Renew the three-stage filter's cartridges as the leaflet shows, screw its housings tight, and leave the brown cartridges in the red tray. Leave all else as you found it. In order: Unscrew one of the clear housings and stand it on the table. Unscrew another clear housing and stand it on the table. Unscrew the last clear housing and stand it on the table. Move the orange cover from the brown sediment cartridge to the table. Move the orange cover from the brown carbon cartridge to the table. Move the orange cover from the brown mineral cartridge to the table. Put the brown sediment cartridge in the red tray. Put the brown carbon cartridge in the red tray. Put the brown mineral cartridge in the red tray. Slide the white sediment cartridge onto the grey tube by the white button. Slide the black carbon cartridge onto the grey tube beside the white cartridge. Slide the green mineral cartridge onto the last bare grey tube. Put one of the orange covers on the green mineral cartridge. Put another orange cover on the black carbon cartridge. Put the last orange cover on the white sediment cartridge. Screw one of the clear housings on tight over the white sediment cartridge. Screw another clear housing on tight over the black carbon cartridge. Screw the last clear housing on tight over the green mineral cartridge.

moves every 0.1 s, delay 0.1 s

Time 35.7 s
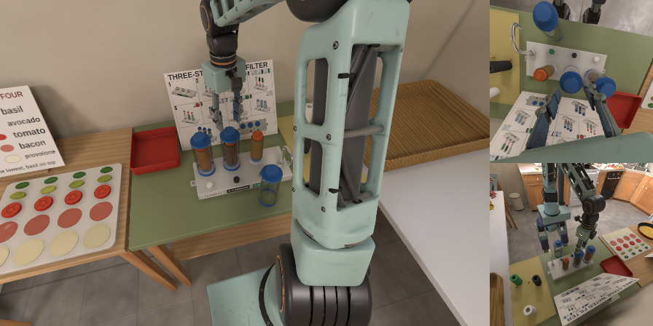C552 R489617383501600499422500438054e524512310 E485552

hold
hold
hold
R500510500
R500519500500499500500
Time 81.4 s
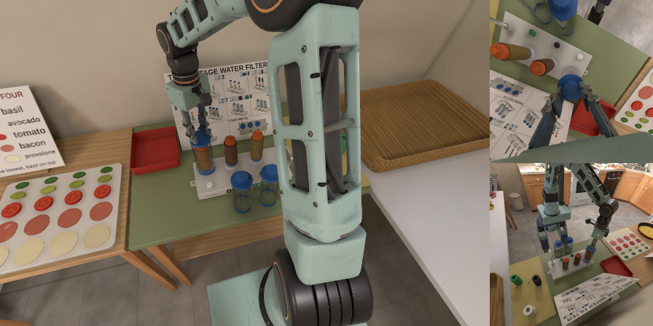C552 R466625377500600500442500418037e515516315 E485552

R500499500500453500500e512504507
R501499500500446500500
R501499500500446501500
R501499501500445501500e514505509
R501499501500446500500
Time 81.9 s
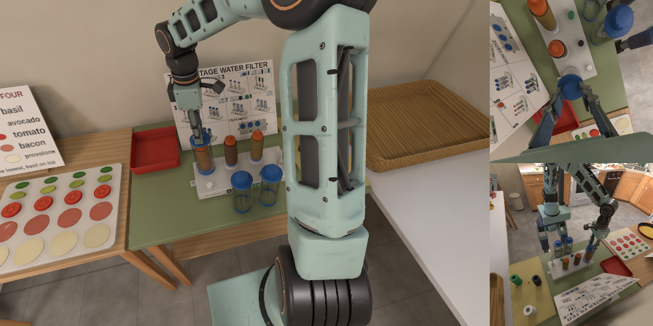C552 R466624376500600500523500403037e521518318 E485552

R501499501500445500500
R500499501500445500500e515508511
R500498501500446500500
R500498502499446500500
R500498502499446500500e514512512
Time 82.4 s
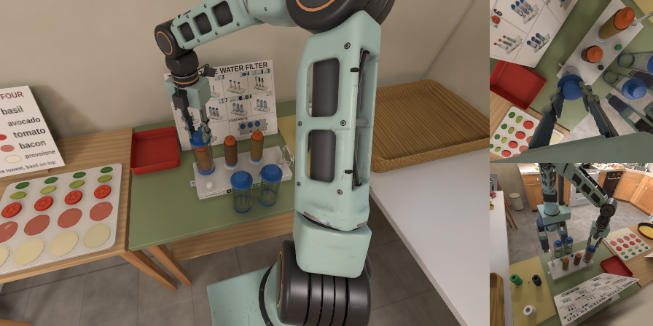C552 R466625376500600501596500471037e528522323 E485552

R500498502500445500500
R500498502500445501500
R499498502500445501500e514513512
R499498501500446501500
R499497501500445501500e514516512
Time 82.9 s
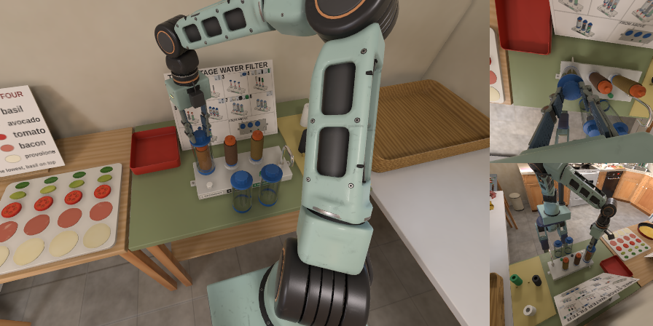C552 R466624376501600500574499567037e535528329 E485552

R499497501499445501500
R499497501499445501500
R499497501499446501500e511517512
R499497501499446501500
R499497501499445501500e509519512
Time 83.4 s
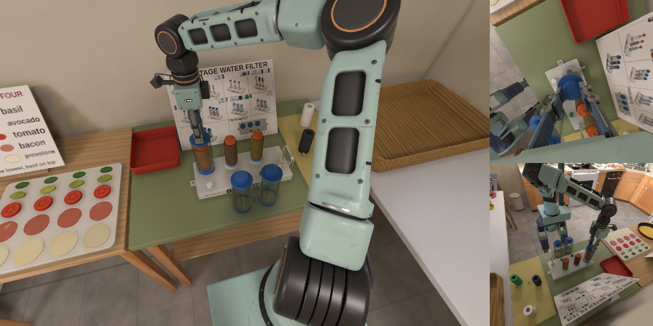C552 R466624376501600501479499598037e542536335 E485552

R499497501499446500500
R499496500499446500500e505519511
R499496500499445500500e505519511
R499496500499445500500e503517510
R499496500500445500500e502516509
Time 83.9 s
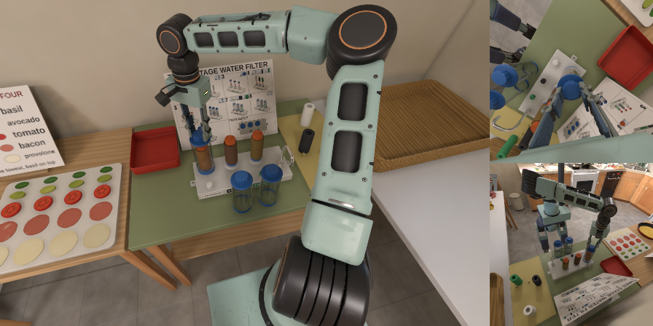C552 R466624376500600500405500531037e547546341 E485552

R499496500500445500500e502515507
R500496500500446500500e502515506
R500495500501445500500e502515506
R500495500501449500500e501512505
R500495500500468500500
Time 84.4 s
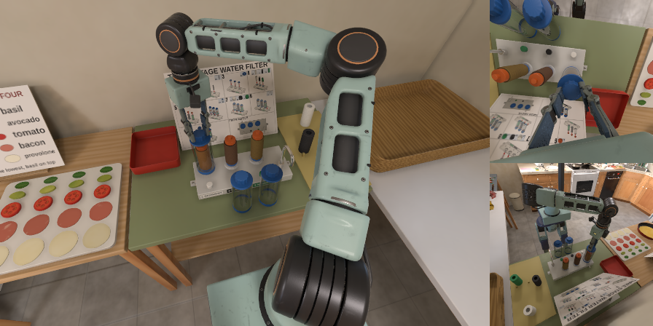C552 R466624376500600500425500433037e548555345 E485552

R500499500500489500500
hold
hold
R500489499
R500476499500503500500
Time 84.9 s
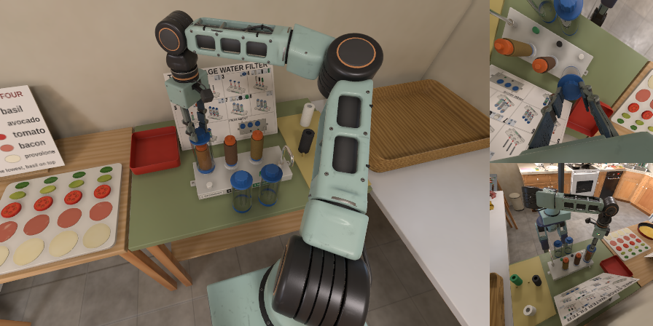C552 R466623377500600500447500415037e548557346 E485552

R501464500500518500500
R501456500500535500500e493473489
R500453500500546500500e491470486
R500452499500551499500e489467483
R501453498500552499500e488467481
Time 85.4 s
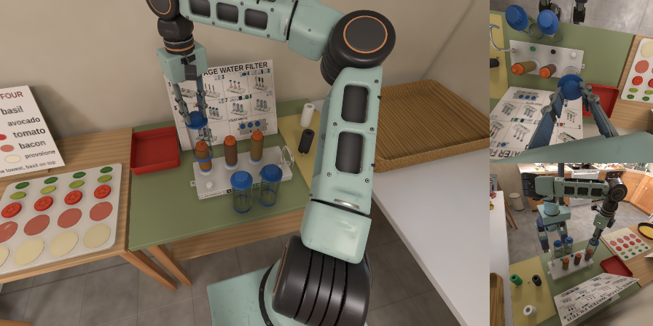C552 R466606377500600500420500440037e546545341 E485552

R502457495500552500500e491468478
R505468482500552500500e501468473
R509481467501553499500e511467466
R511501461501552499500
R510518462499553500500
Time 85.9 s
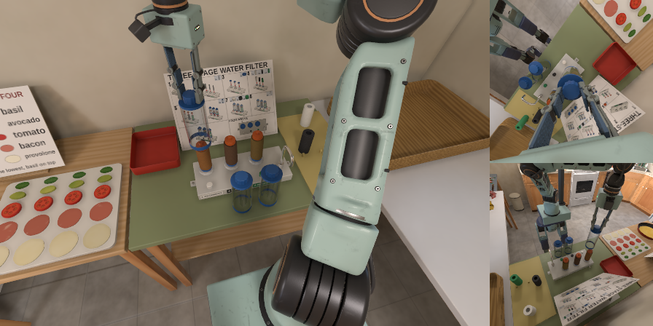C552 R468584369500600501410500544037e544527326 E485552

R508531468499553500500
R507537473499552500500
R507539475499552500500e495481471
R507539475499552500500e490482472
R506539475500553500500e483482471
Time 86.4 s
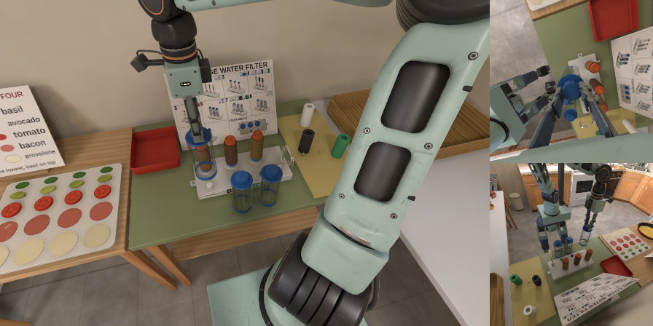C552 R472600352500600500488500599037e546513307 E485552

R506539476500553500500
R506541478500553500500
R505541482500551500500
R502538489500542500500
R501533496500530500500
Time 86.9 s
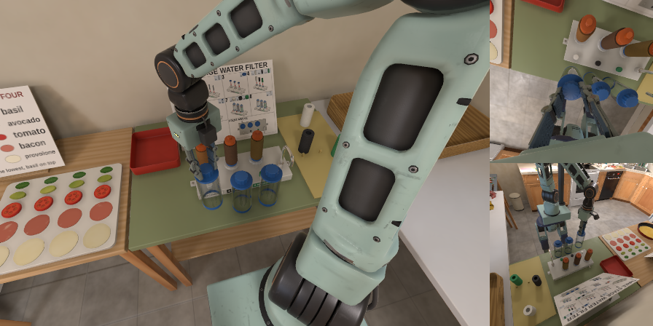C552 R475624339500600500577500563037e535506295 E485552

R501524499500517500500e496507518
R500514499e500506513
R500506499e500503505
Re499501501
hold
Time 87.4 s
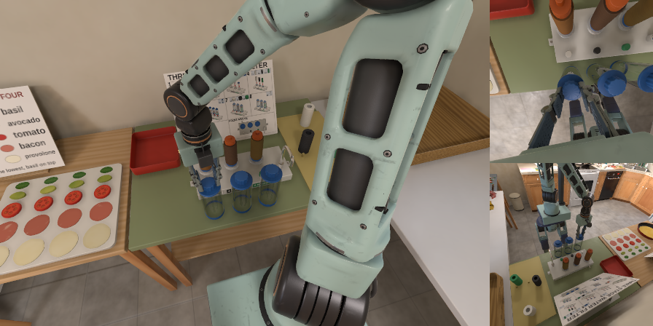C552 R475635338500600501592500539037e532508301 E485552

hold
R500501500500500500516
hold
hold
hold
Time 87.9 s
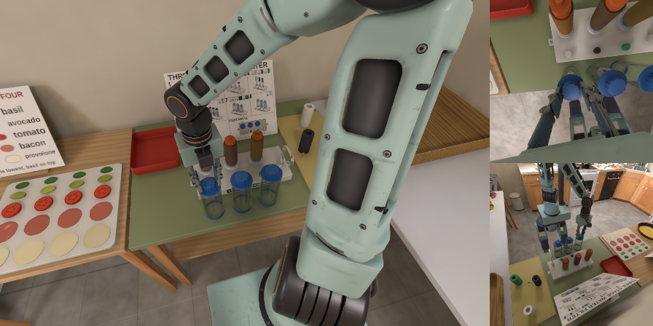C552 R475635338500600501592500538042e532508302 E485552

hold
hold
R500486501500501500500
R499474504500502500500
R496471518500503500500
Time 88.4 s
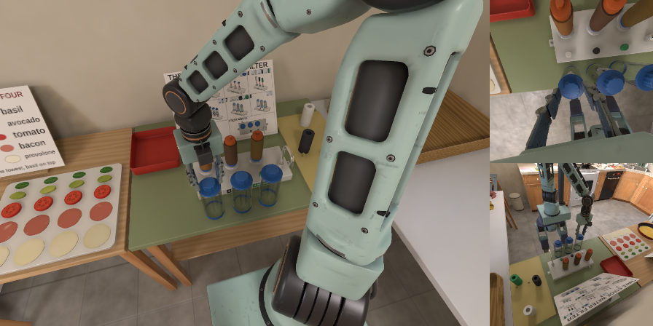C552 R475631338500600501593500538053e532507299 E485552

R491476533499504500500
R488485544499505500500
R487493550500505499500
R487499551500504500500e496524542
R487501550500504500500e495525540
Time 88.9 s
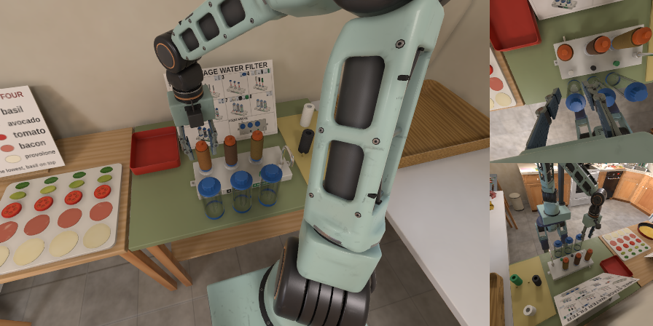C552 R470622359500600500595500530053e532511308 E485552

R489506543501504500500e492523533
R491511533502504500500e492519525
R495510518e495511514
R499506506e498503504
hold
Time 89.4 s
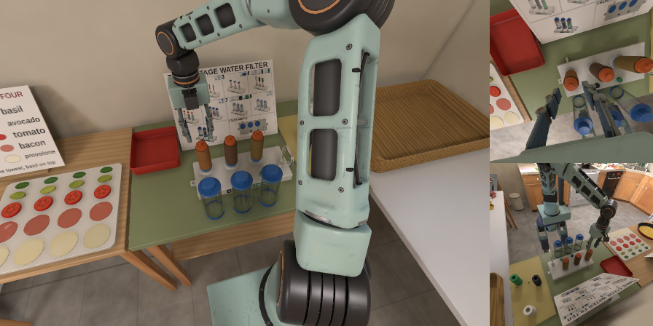C552 R466626376500600500597500524053e528523324 E485552

hold
R500500500
hold
hold
R500509500
R500518500
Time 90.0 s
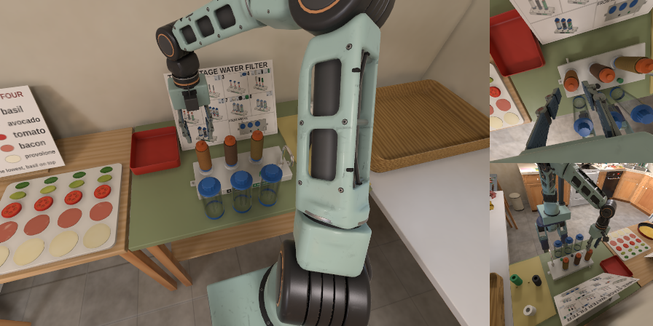C552 R466626377500600501597500524053e528523324 E485552

R500522500
R500519499
R500511499
R500503500
hold
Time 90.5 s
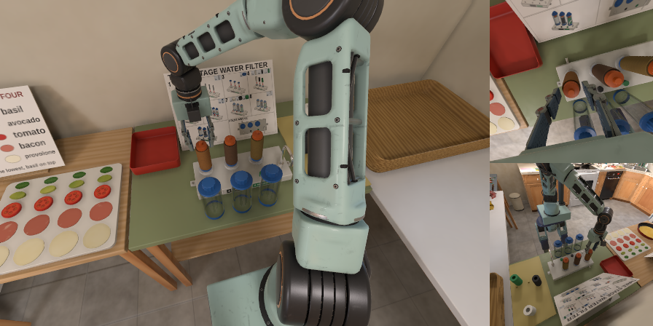C552 R466635376500600500597500525053e527525327 E485552

R500500500499500500472
hold
hold
hold
hold
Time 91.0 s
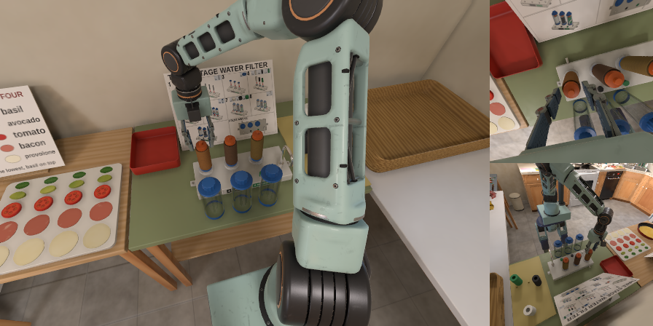C552 R466635376500600500597500524053e527526328 E485552

hold
hold
hold
hold
hold
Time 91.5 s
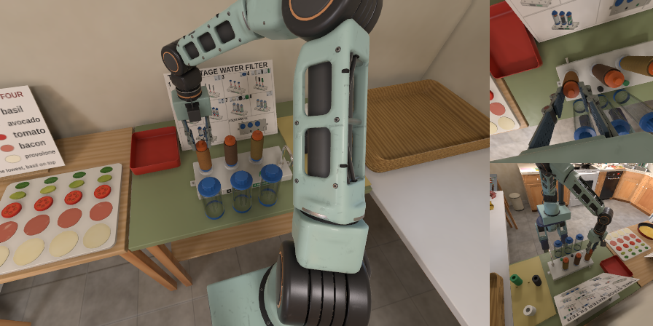C552 R466635376500600500597500525035e527526328 E485552

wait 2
R500489500
R499478498
R492473488
R484476476
R477491465e491489486
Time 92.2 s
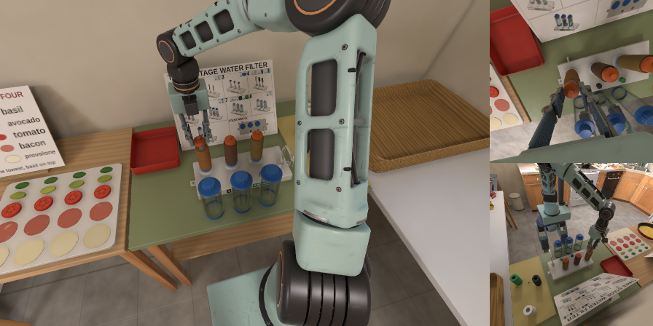C552 R464627374500600500597500524035e527522324 E485552

R473507460500500500500e488494492
R474522461e485499498
R477530465e482504503
R479536467e480508507
R480538470e478510508
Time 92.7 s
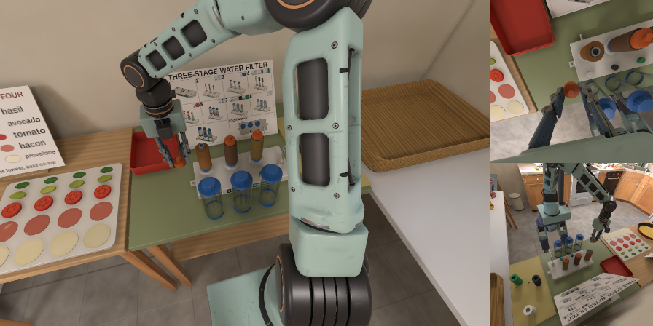C552 R451633354501600500597499525035e519520320 E485552

R480540471e475512509
R482542472e473514510
R487545479e473518512
R492548489e476522513
R497544495e480522513
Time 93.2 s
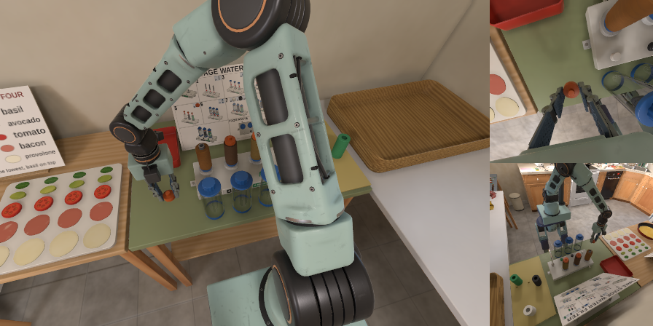C552 R441656340501600500597500525035e505528326 E485552

R500538498e484520511
R501526500e489514507
R500515501e493508503
R500506500e496503501
Re499500500
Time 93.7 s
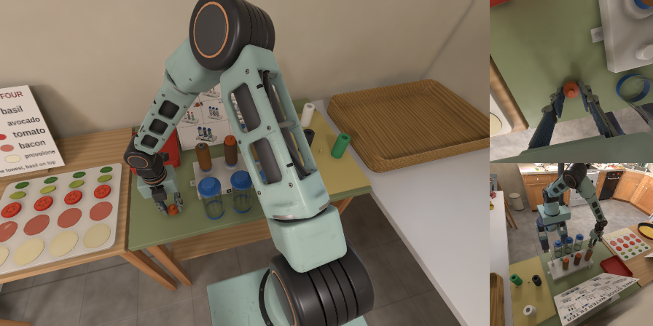C552 R440674338500600500597500525035e497537331 E485552

hold
hold
R500500500500500500514
hold
hold
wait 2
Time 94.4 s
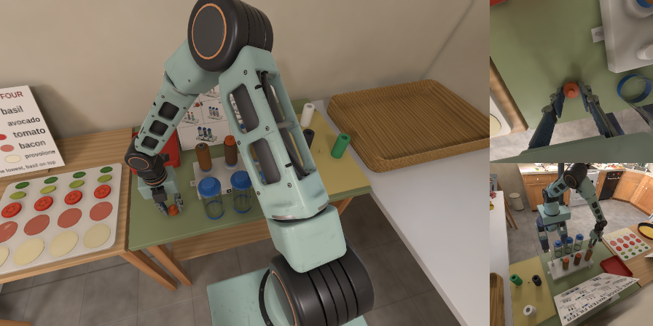C552 R440674338500600500597500525038e497537331 E485552

hold
hold
hold
R500486500
R500471501
R502458501500500500503
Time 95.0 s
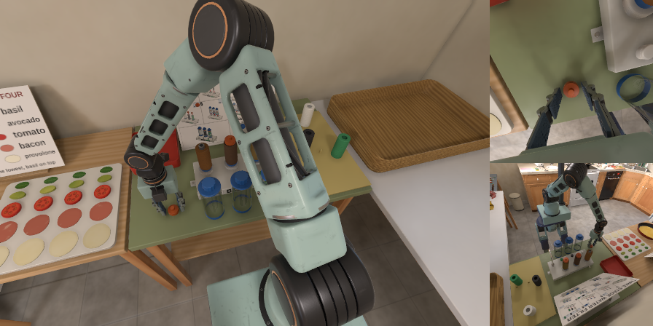C552 R440672338500600500597500525049e498535330 E485552

R504452503e524476486
R511452511e529478487
R519456518e531481488
R524459523e532483488
R527461526e530485488
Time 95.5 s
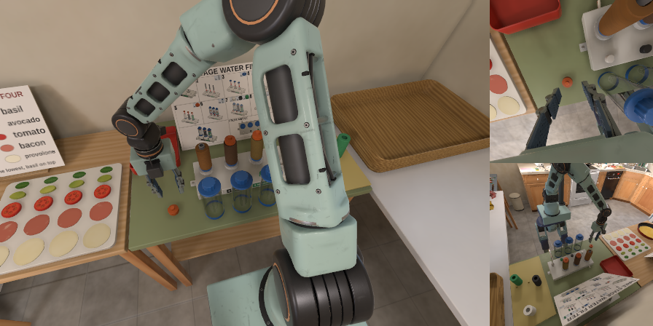C552 R445647342500600500597500525052e512523323 E485552

R528463527e527487487
R529465527e524489488
R531470530e523493491
R534477533e521497495
R537484535e520500499
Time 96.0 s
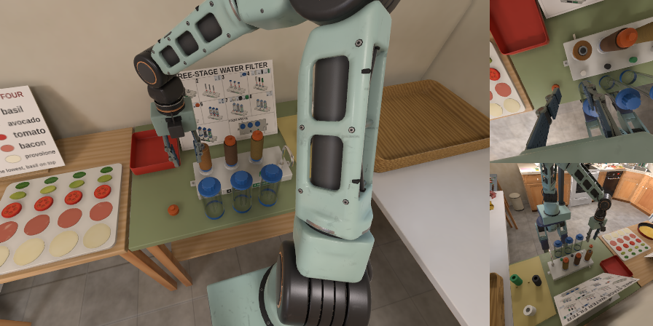C552 R461627357499600500597501525052e527516316 E485552

R539489537e520503502
R540494537e518506506
R538499535e517508508
R533506530e514509511
R526511524e511510511
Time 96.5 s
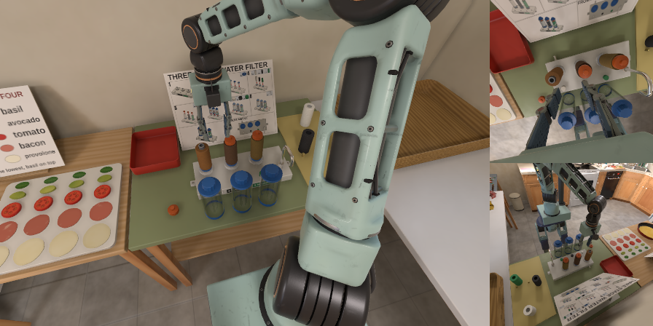C552 R482622376499600499597501525052e537518317 E485552

R514510514
R504506504
hold
hold
R500500500
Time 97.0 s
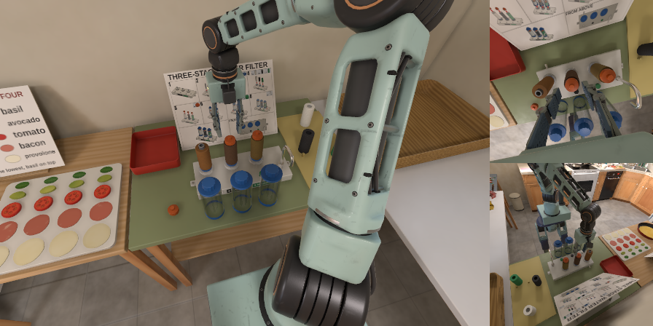C552 R489626383500600500597500525052e540521321 E485552

hold
hold
R501509500
R501519499
R501522499
R500519500
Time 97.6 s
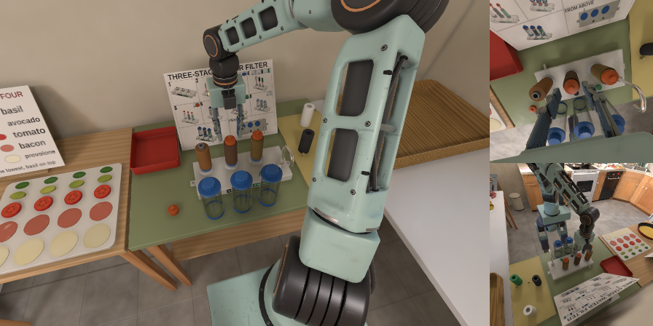C552 R489631382500600500597500524052e540522322 E485552

R500511500
hold
hold
R500500499500500500472
hold
